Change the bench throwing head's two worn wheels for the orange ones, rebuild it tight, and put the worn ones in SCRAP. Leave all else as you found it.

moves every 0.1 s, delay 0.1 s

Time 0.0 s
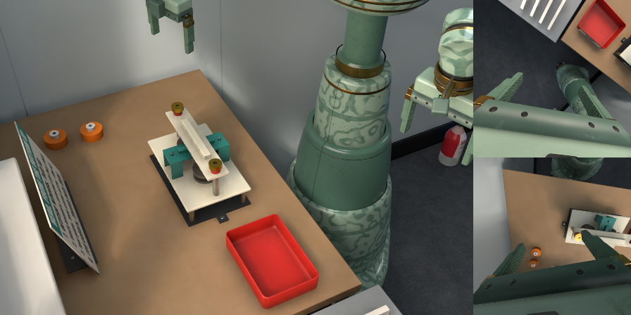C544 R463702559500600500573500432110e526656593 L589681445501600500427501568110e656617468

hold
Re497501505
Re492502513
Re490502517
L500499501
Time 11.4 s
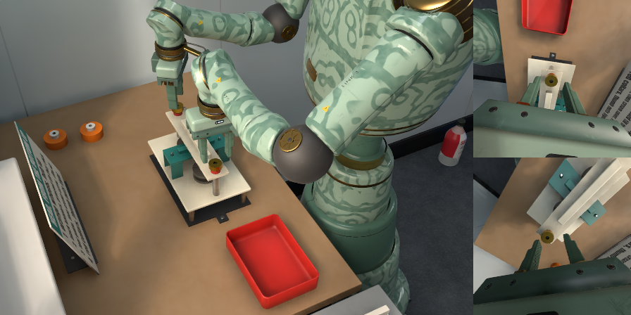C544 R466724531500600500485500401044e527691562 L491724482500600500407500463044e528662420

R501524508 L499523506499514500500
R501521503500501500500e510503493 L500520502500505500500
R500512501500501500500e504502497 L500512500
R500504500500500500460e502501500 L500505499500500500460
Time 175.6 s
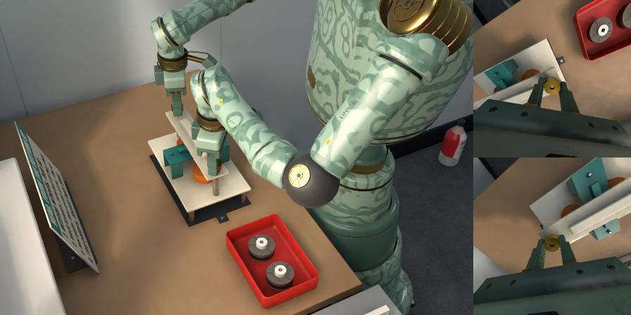C544 R466734534500600500502500400027e508682593 L490734484500600501469500405030e533682425

R501500500500517500500 L500499499500517500500
hold
hold
R500500500500516500500 L500499499500514500500
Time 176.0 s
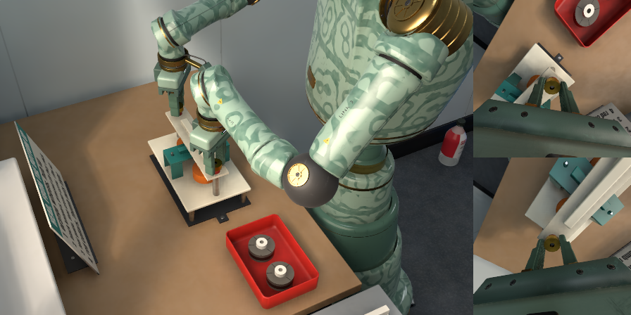C544 R466734534499600500480500402029e509683592 L490734484500600500446500416029e533682425

R500500500500528500500 L500499499500526500500
R500500500500522500500 L500499500500521500500
R500500500500509500500
L500500500500502500500
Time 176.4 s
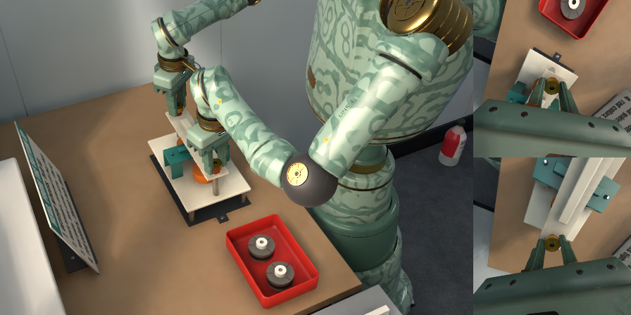C544 R466734534499600500455500411029e509683592 L491734483501600500427501432027e532681424

hold
hold
R501500500500515500500
R501500500500527500500
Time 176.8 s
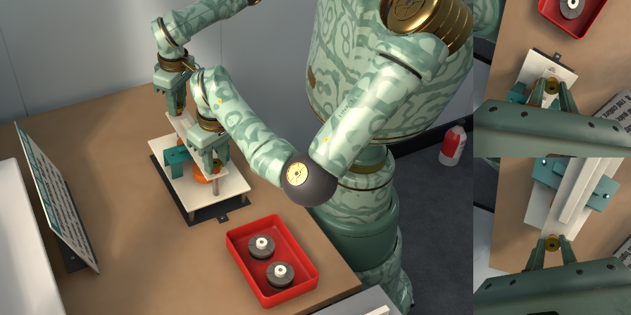C544 R466734534499600500452500412029e509683592 L491734483501600500426501432027e532681424

R500500500500521500500
R500500501500508500500
hold
hold
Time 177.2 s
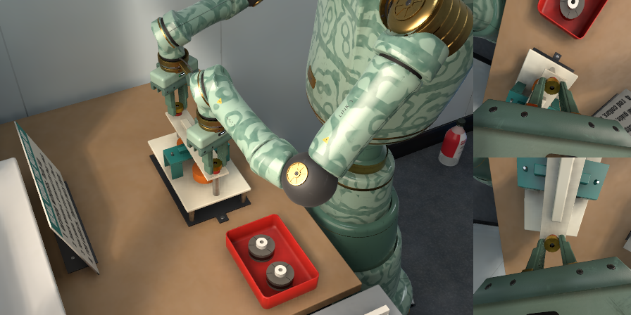C544 R466734534499600500433500426027e509683592 L491734483501600500426501432027e532681425

R500500501500501500517 L500500500500500500517
hold
R500499500
hold
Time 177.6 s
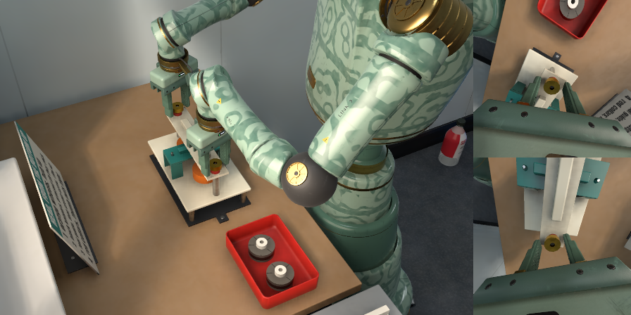C544 R466734534499600500433500426044e509683592 L490734483501600500426501432044e532681425

R501497499 L501497500
R501487500 L501486500
R501475501 L502474500
R504465506500498500500 L507466499
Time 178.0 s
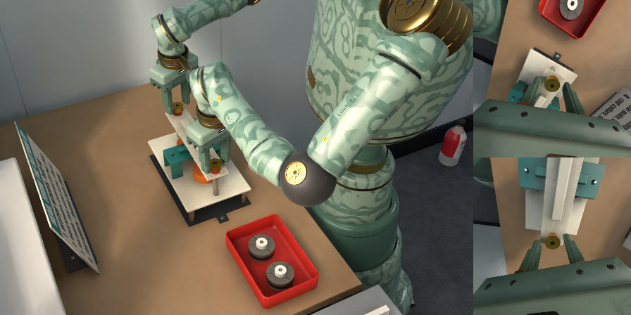C544 R466730534499600500432500426044e509683592 L490731483500600500426500432044e531680424

R509461511500497500536 L514462499500500500536e491483488
R513461516500495500500 L521461500e491482488
R514465518500495499500 L523465500
R512479515500495499500 L520479500
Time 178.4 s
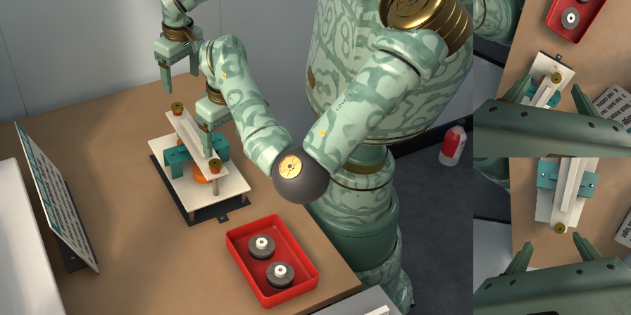C544 R470714539499600500436499423080e505676600 L497715483499600501426500432080e528673419

R508493511 L514493499
R505500506500498499500 L508500499
L503501500
hold
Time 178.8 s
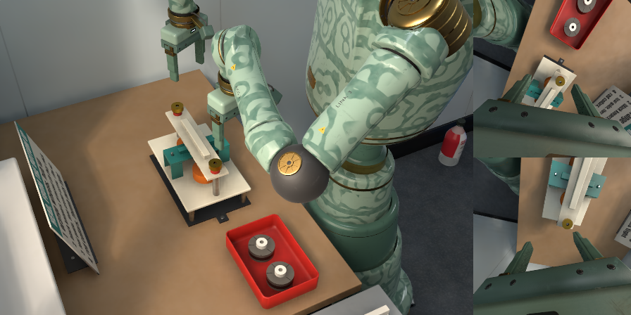C544 R473711543499600499440499420080e505673606 L502712483500600501426500432080e527670416

hold
hold
hold
hold
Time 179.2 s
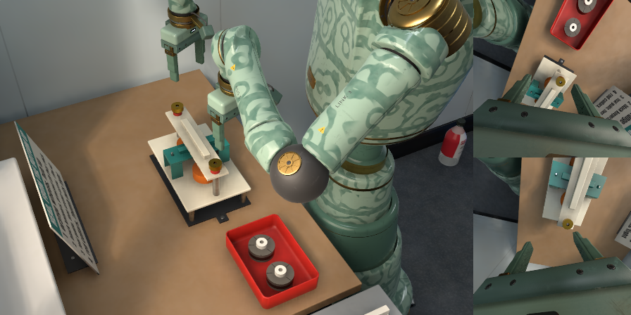C544 R473711543500600499440499420080e505673606 L502712483500600501426501432080e527670417

hold
hold
hold
hold
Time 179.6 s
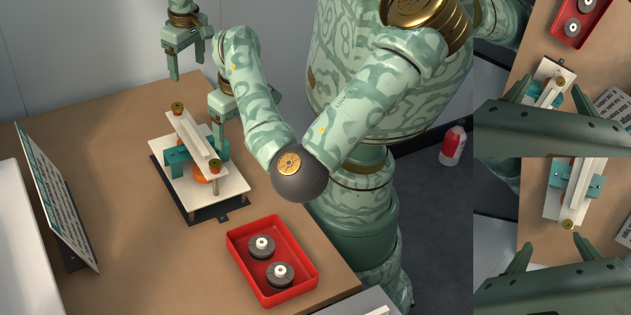C544 R473711543500600499440499420080e505673606 L502712483500600501426501432080e527670417

done
